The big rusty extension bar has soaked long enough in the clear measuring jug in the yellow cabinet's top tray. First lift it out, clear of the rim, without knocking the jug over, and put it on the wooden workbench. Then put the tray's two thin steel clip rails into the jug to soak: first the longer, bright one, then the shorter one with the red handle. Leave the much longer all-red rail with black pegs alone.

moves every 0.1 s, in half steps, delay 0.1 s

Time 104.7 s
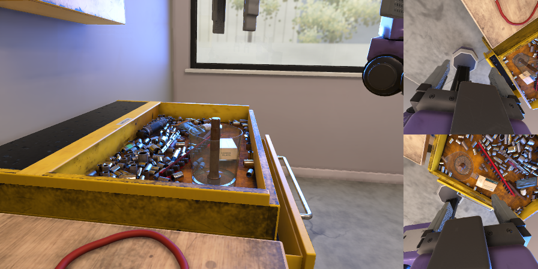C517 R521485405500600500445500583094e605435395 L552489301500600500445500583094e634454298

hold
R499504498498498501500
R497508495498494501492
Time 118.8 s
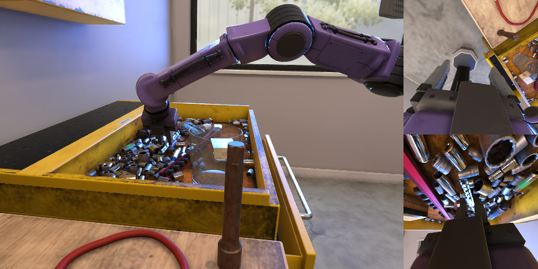C517 R477565447507582556401500512020e548486396 L552489301500600500445500583094e634454298

hold
hold
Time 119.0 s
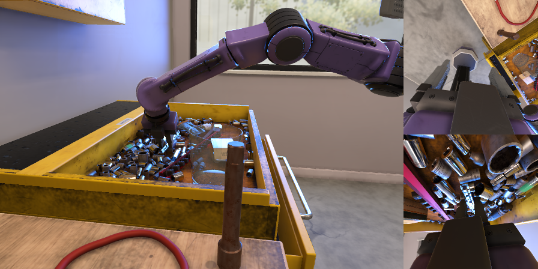C517 R477567447507582557401500512020e548488396 L552489301500600500445500583094e634454298

hold
R502500499500500500480
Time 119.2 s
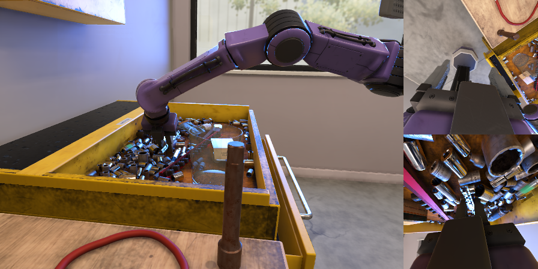C517 R477568447507582557401500512020e548488396 L552489301500600500445500583094e634454298

hold
hold
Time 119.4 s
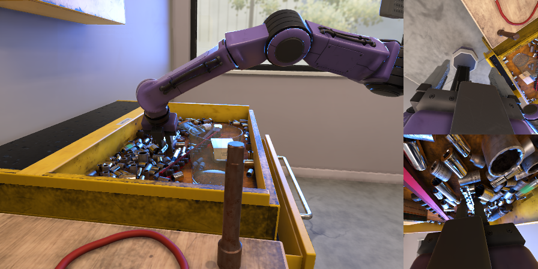C517 R477568447507582557401500512012e548488396 L552489301500600500445500583094e634454298

hold
hold
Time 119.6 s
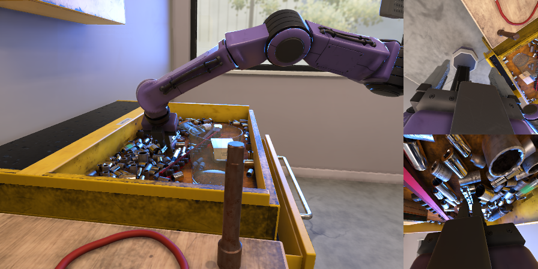C517 R478568447507582557401500512012e548488396 L552489301500600500445500583094e634454298

hold
R500490500
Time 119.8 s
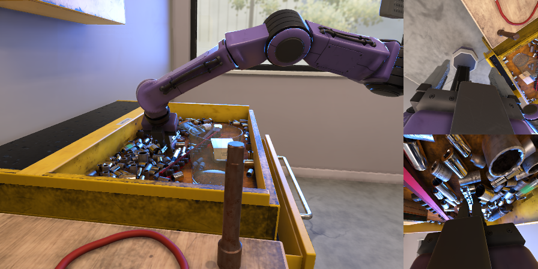C517 R478568447507582557401500512012e548488396 L552489301500600500445500583094e634454298

R500478500
R501456497498500501500
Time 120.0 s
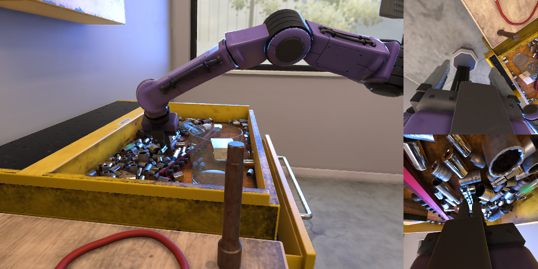C517 R478567447507582557401500512012e548488396 L552489301500600500445500583094e634454298

R503434491497500502500
R511412476491500501500
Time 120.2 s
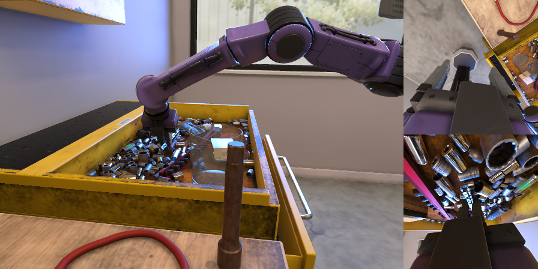C517 R477564447507582556401500512012e548487396 L552489301500600500445500583094e634454298

R517398460487498502500
R525392443479498501500e543408486
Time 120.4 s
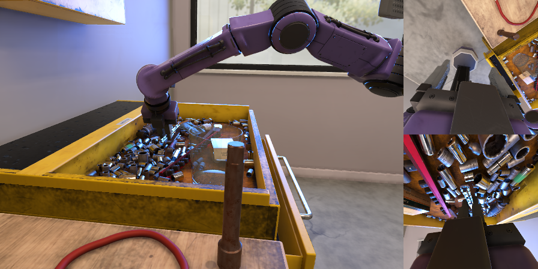C517 R478557445506584555401500512012e550482396 L552489301500600500445500583094e634454298

R531390427475498502500
R535390415471500502500
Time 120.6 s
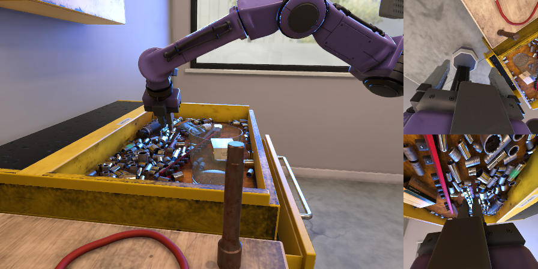C517 R480549441505587550401500511012e553474395 L552489301500600500445500583094e634454298

R538390408468500502500
R539392406465500501500
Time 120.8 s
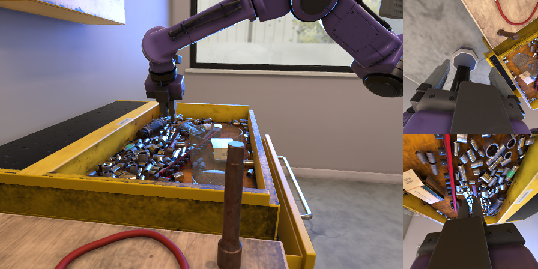C517 R483540434504590543401500511012e557467394 L552489301500600500445500583094e634454298

R539392406465498501500
R539390406463498502500
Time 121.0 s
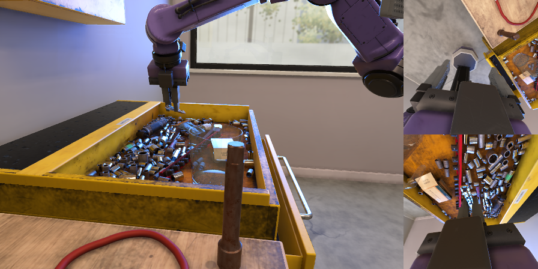C517 R486532427504594534401500511012e562460394 L552489301500600500445500583094e634454298

R539390406464498504500
R539390406466498503500
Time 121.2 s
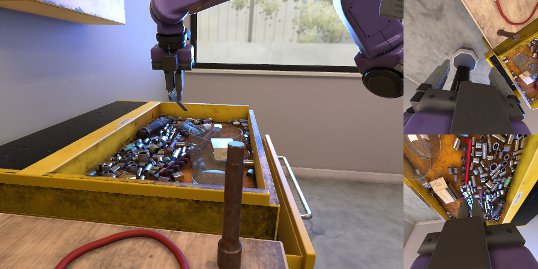C517 R489523419503597525401500510012e568454395 L552489301500600500445500583094e634454298

R539392403466498503500
R540400400465498501500e553462511
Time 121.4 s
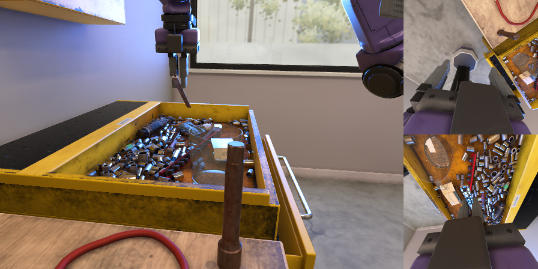C517 R492514412501599516400500510012e573449397 L552489301500600500445500583094e634454298

R541410394465500501500
R544424388465498501500
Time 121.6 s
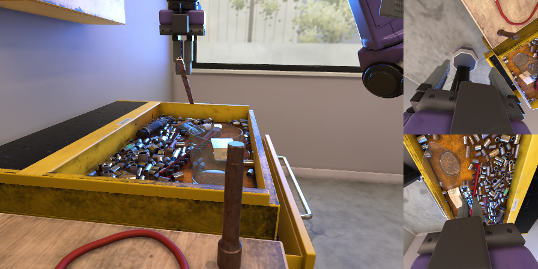C517 R495507404501600507400500510012e577445398 L552489301500600500445500583094e634454298

R548436383466498503500
R551452376464498504500
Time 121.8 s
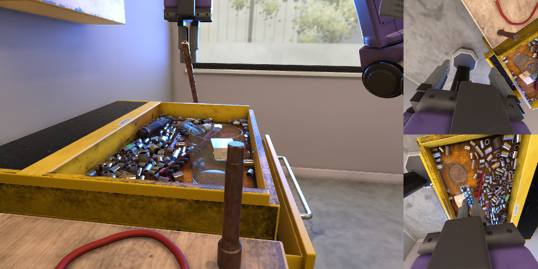C517 R498501396500600498400500509012e581443398 L552489301500600500445500583094e634454298

R553466372464498504500
R551480376466500503500e548480493
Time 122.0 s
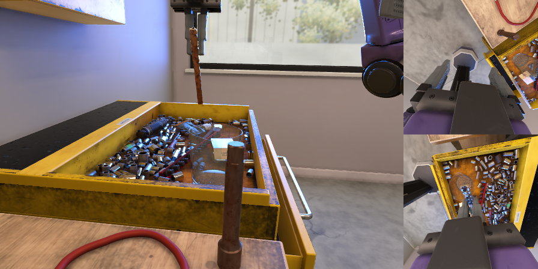C517 R502497386499599488400500509012e586440399 L552489301500600500445500583094e634454298

R547488388472500501500
R536494412478500500500
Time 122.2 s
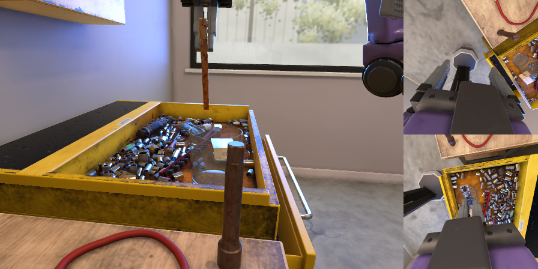C517 R506495377498598479400499508012e590438399 L552489301500600500445500583094e634454298

R525498439486500500500
R513500465
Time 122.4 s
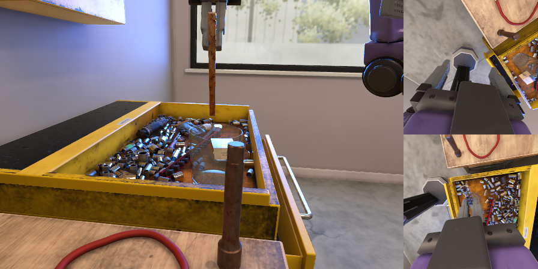C517 R509495369498597474400500509012e593437398 L552489300500600500445500583094e634454298

R506500484496500501500
hold
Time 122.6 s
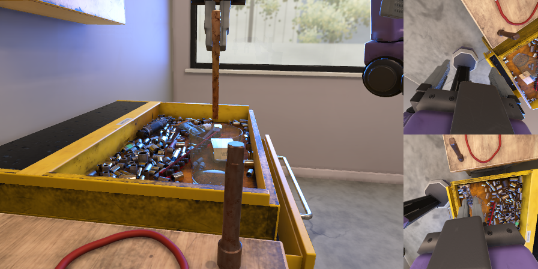C517 R510495367498596472400500509012e594437397 L552489300500600500445500583094e634454298

hold
hold
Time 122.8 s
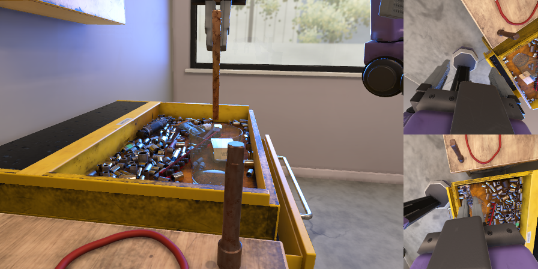C517 R511495366498596471400500509012e594437397 L552489301500600500445500583094e634454298

R501512502
R499528506
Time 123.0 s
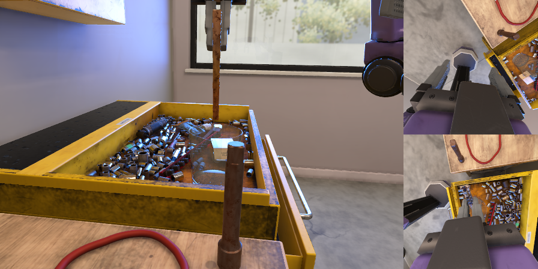C517 R511495366498596471400500508012e594437398 L552489301500600500445500583094e634454298

R500560512
R499586517e491504494
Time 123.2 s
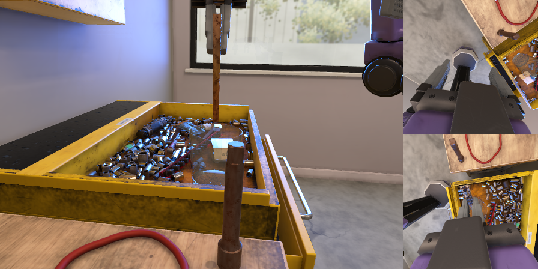C517 R511497367498596471400500509012e594437397 L552489301500600500445500583094e634454298

R500610522e485506491
R499620524e477510491
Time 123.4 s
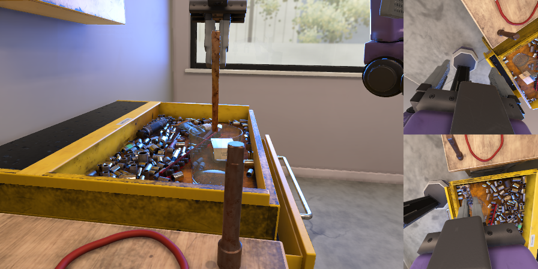C517 R511504368498596471400500508012e594437397 L552489301500600500445500583094e634454298

R501620523e471512492
R501612521500500500500e469514496
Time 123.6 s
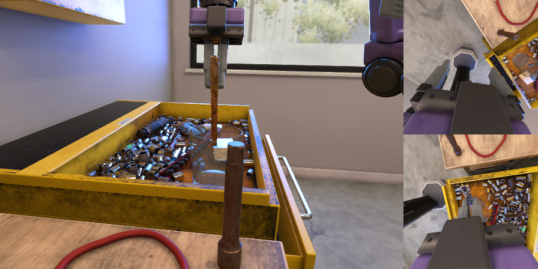C517 R510514370498596471400500508012e592438397 L552489301500600500445500583094e634454298

R502598518e469514496
R502582513e472514497
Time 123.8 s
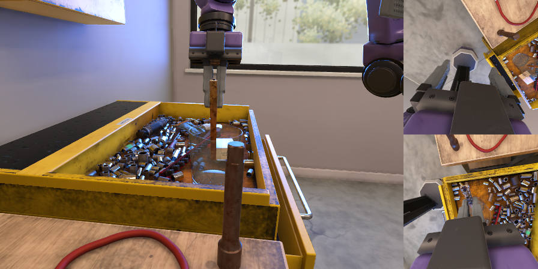C517 R510523371498596471400500508012e590439396 L552489301500600500445500583094e634454298

R501562509
R501546504
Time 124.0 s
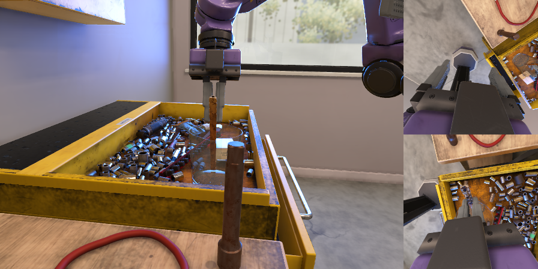C517 R510529373498596471400500508012e587440396 L552489301500600500445500583094e634454298

R501530502
R500518500
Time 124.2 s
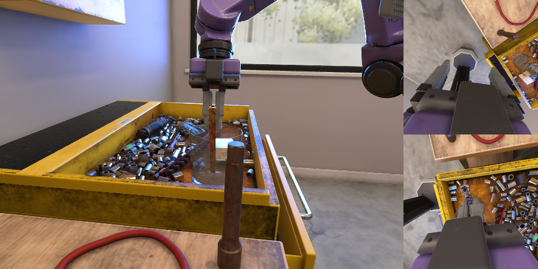C517 R510533373498596471400500508012e586441396 L552489301500600500445500583094e634454298

hold
R502504499
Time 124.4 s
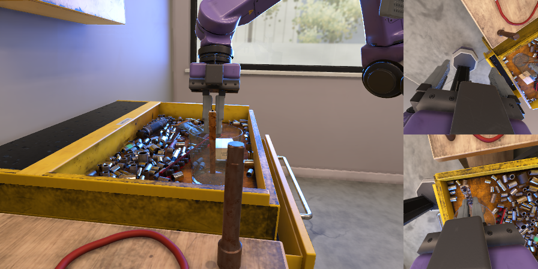C517 R510535373498596471400500508012e585441396 L552489301500600500445500583094e634454298

hold
R502500499
